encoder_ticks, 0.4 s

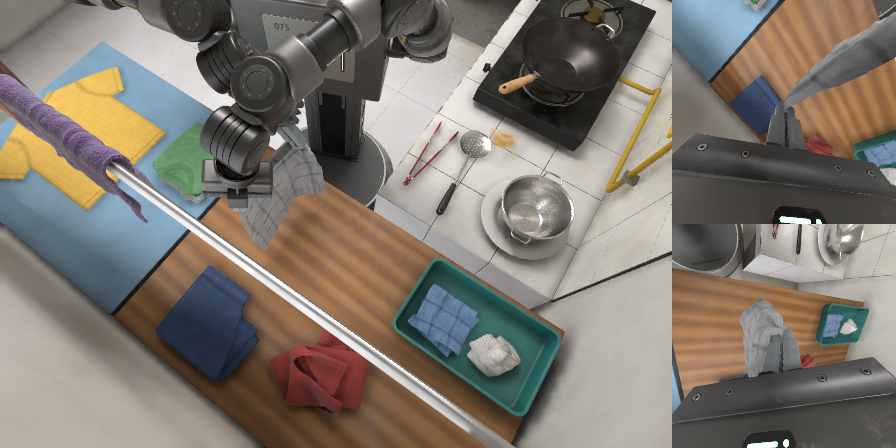R joints 136 14 -100 108 -43 35 -154, 417 47 1076, 0 46 -89, 0 89 46, 2. L joints 144 -9 -144 73 -16 62 -144, 571 -25 1073, 6 -19 -98, -28 94 -20, 2. Torso joints 577. Base. Camera 841 224 1751, -37 -9 -93, -22 98 -1
3592,2211,907,3274,1554,2446,294,2,3682,1946,414,2882,1870,2755,406,2,577,0,0,2048

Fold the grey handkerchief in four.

3522,2236,909,3346,1597,2302,341,0,3644,2020,474,2967,1787,2612,402,0,576,0,0,2048
